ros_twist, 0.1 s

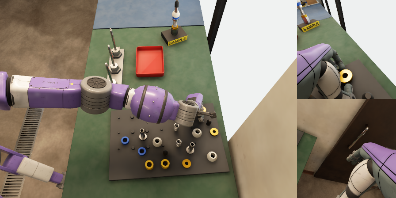R 417 -46 381, 0 0 -100, 100 0 0, 96, tips 15 -12 123, 21 106 124, 4 106 125, -13 107 122. L 664 501 9, 37 8 -93, 23 -97 0, 21, tips 17 -21 106, 17 -71 107, 7 -43 75, -10 -40 67. Base. Camera 609 54 806, -19 47 -86, 95 31 -4

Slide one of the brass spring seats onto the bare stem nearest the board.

right_twist: {linear: {x: 0.000, y: 0.000, z: 0.000}, angular: {x: 0.00, y: 0.00, z: 0.00}}
right_gripper: {position: 0.096}
right_thumb: {thumb_x: 0.000, thumb_y: 0.000, thumb_z: 0.000}
right_index: {index_x: 0.000, index_y: 0.000, index_z: 0.000}
right_middle: {middle_x: 0.000, middle_y: 0.000, middle_z: 0.000}
right_ring: {ring_x: 0.000, ring_y: 0.000, ring_z: 0.000}
left_twist: {linear: {x: 0.000, y: 0.000, z: 0.000}, angular: {x: 0.00, y: 0.00, z: 0.00}}
left_gripper: {position: 0.017}
left_thumb: {thumb_x: 0.000, thumb_y: 0.000, thumb_z: 0.000}
left_index: {index_x: -0.001, index_y: 0.022, index_z: 0.000}
left_middle: {middle_x: 0.000, middle_y: 0.000, middle_z: 0.000}
left_ring: {ring_x: 0.000, ring_y: 0.000, ring_z: 0.000}
cmd_vel: {linear: {x: 0.000, y: 0.000}, angular: {z: 0.00}}
